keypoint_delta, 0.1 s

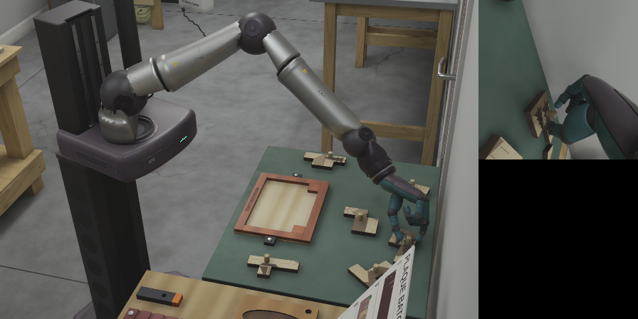R 327 950 1099, -9 74 -66, 98 -5 -19, 14, tips 15 26 124, 15 67 126, 6 44 75, -10 40 66, -21 39 59. Base. Camera 982, -3 55 83, 100 5 0

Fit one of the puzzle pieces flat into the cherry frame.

R500503501t500500500i500499499m500500500r500500500l500500500
